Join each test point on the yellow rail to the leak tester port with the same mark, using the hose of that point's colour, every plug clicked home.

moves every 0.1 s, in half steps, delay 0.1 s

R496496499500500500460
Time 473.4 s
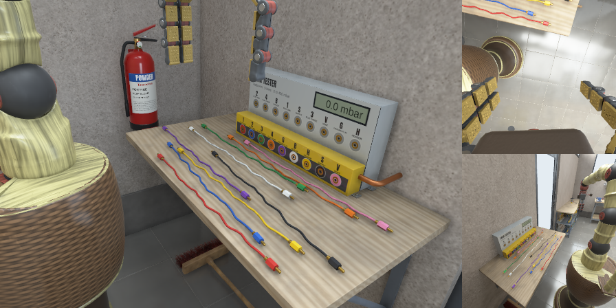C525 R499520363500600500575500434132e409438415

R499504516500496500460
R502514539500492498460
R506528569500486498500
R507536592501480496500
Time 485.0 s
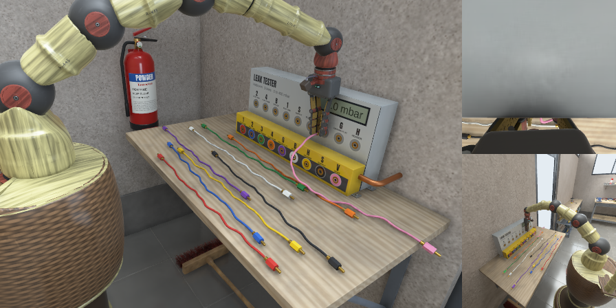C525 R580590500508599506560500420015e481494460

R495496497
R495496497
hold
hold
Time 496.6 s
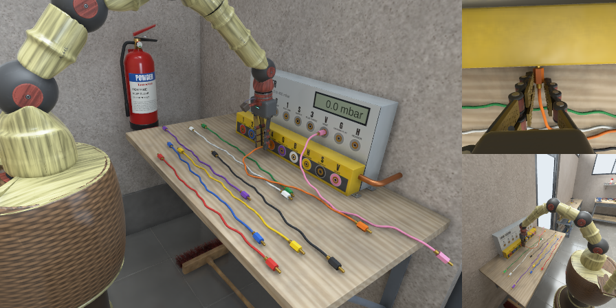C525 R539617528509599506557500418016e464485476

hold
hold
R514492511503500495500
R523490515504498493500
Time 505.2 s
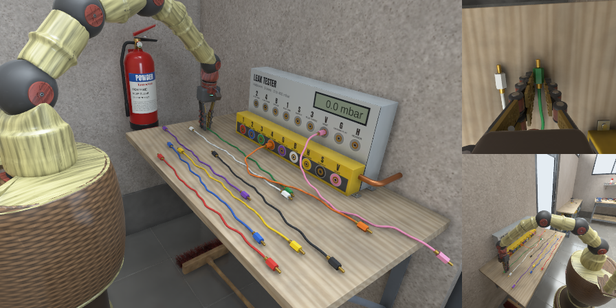C525 R480624590493599509583500556016e440497508

R507424487500522498500
R514434472498534500500
R527448459500540500500
R538462447500540502500
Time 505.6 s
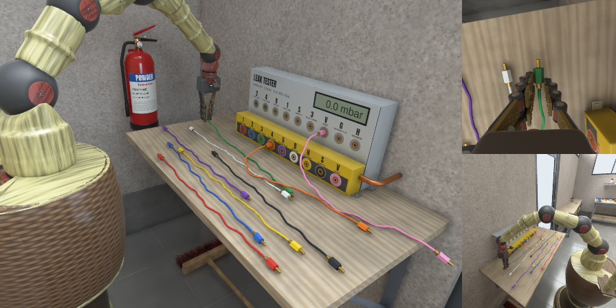C525 R481612588495599511590499544016e438488503

R544474438500540502500
R546478438500540500500
R547484436498540500500
R545490434498540500500
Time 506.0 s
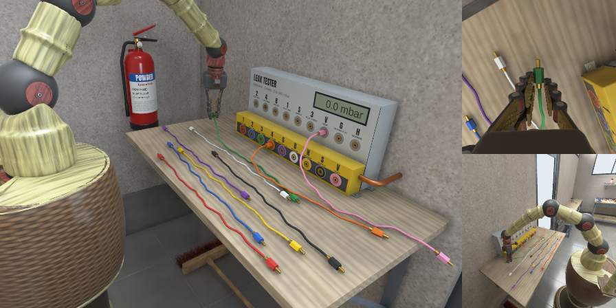C525 R490606577498599513599500516016e440481495

R545494434498540500500
R547498432498542500500
R547498434500542500500
R547500434500540500500
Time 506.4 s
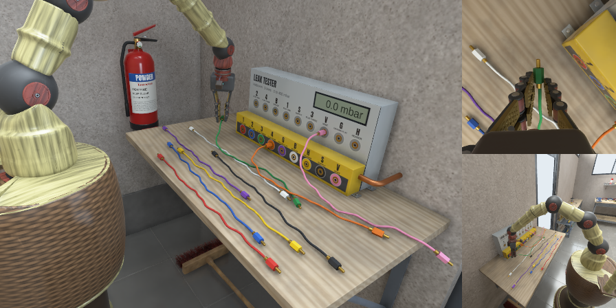C525 R500605564501599512599500487016e443477488

R547498434500540498500
R547500433498540500500
R547500432498540500500
R547500434498540500500
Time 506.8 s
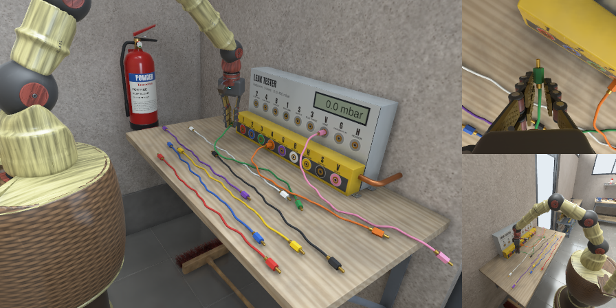C525 R509606551505599511591500458016e447475482

R546502438500540500500
R545506444500540498500
R543520464498542498500
R538536486498540500500
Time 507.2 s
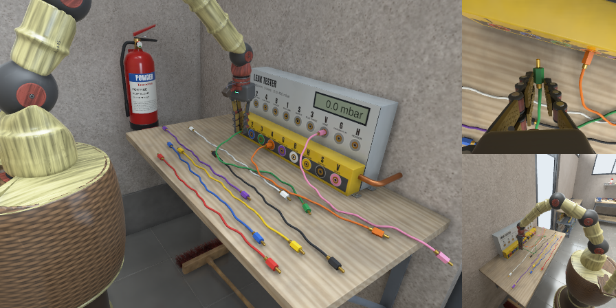C525 R519607538507599509575501434016e451475477

R532546503498530500500
R524544511500520498500
R512526509500510498500
hold
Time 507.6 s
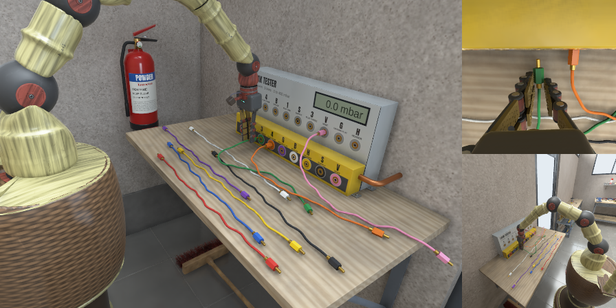C525 R527616538509599506558500419016e457483480

hold
hold
hold
hold
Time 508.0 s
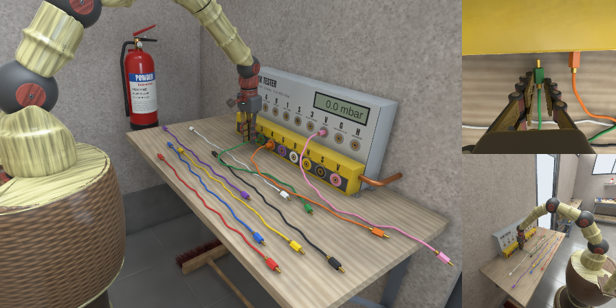C525 R527617538510599506557500418016e457483480

R498498500
R498498502
hold
hold
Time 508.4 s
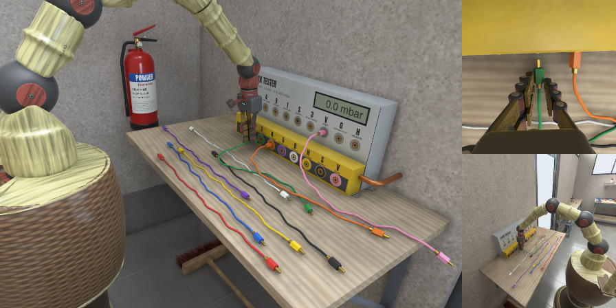C525 R527618538510599506557500418016e457484481

hold
R504494501
R509494504
R513494507
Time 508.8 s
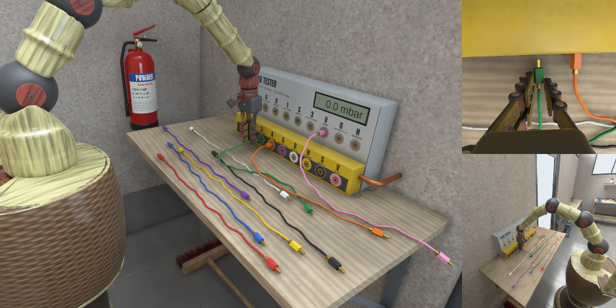C525 R528617539510599506557500418016e457484481

R513496507
R513496507
R514494509
R511492506502500498500
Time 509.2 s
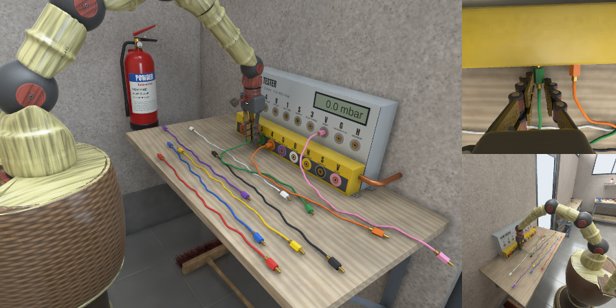C525 R530617540509599506557500418016e459486482

hold
hold
R511492506503498497500
R520490512503498495500
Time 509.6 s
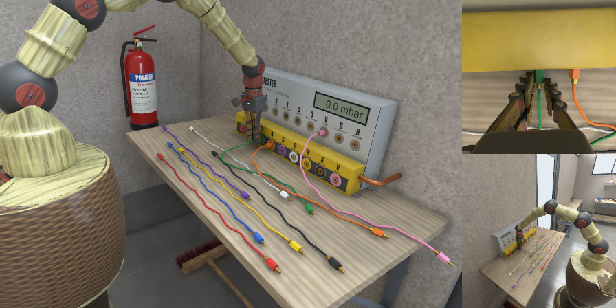C525 R531617541509599506557500418016e459487482

R525488518506500493500
R530486521506500491500
R534482524
R538480525508498490500
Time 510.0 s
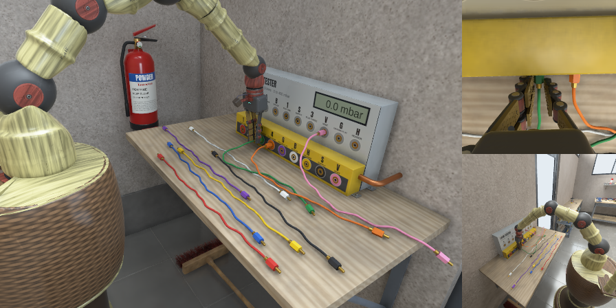C525 R532618542509599506558500419016e460489483

hold
R536480524
R525484518508502491500
R514488509506502493500
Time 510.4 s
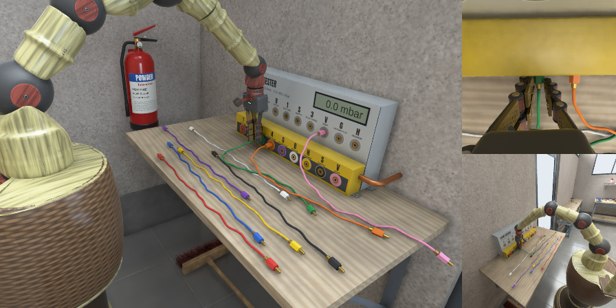C525 R532618542509599506559500419016e461490484

R503490503503502497500
R497494497502504498500
R495494497
R497494497500502498500
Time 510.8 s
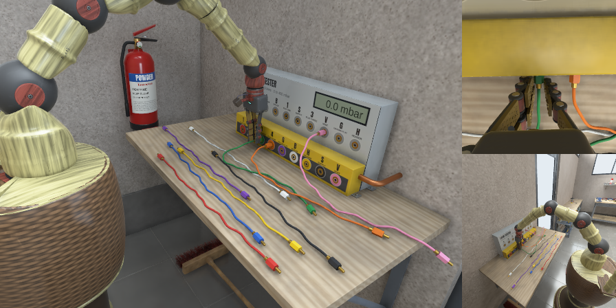C525 R532618542509599507558500419016e461488483

hold
hold
hold
hold
R497494495500500500511
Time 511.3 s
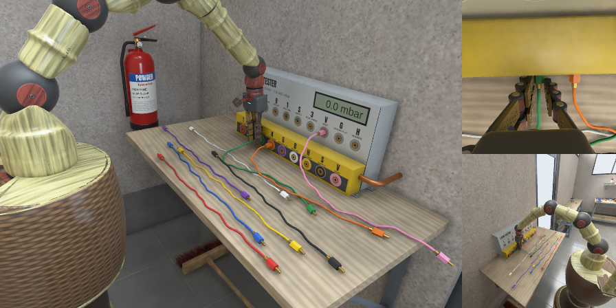C525 R532618542509599506558500418016e460487483

hold
hold
hold
hold
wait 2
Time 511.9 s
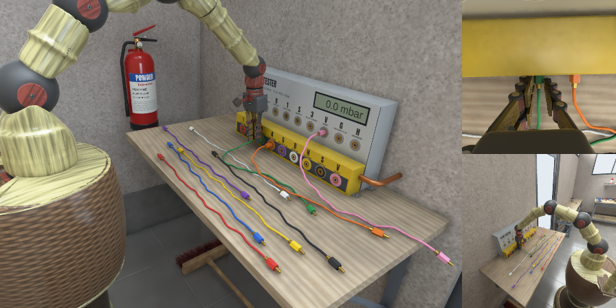C525 R532618542509599506558500418018e460487482

hold
hold
hold
R496482499
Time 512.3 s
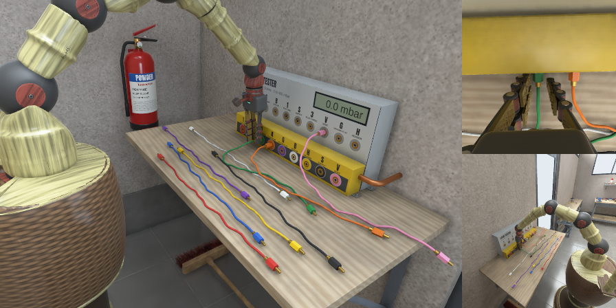C525 R532617541509599506558500418027e460487482

R491456494
R490430479502508498503
R492418459502518500500
R507420438500524500500
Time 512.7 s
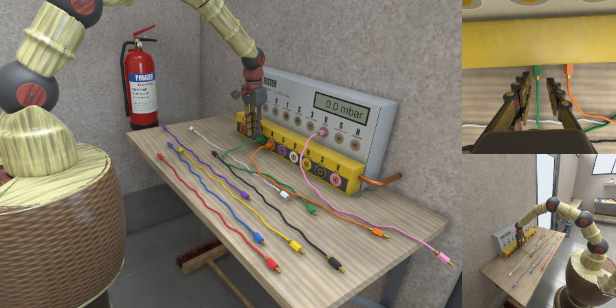C525 R531608539510599507555500416027e457482480

R531436421500528500500
R550450411500528500500
R555454407500528502500
R555452408498528502500
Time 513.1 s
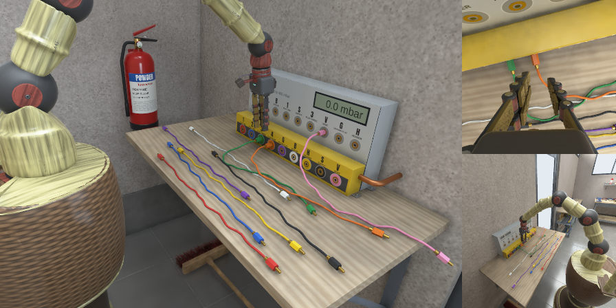C525 R538596523511599505538501407030e455473470

R551452407498528500500
R550454409498528498500
R553456407500528498500
R553464405500528500500
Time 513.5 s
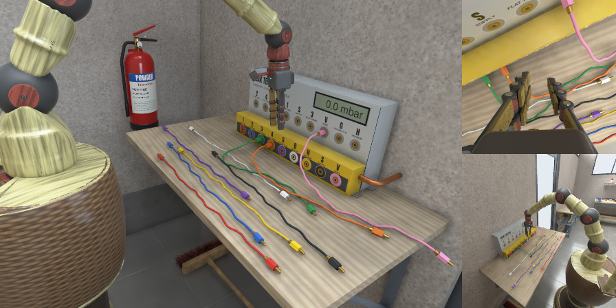C525 R549587504512599503519501402030e457469461

R556474404498528500500
R554484403498528500500
R556488404498528498500
R554492403498528498500
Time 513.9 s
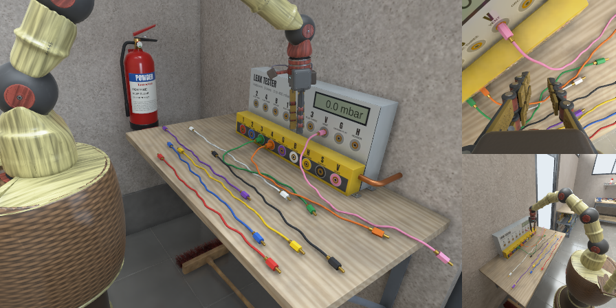C525 R561582484512599501498501400030e462470452

R554494403498528498500
R554498403498528500500
R554504403498528500500
R556512404498528498500
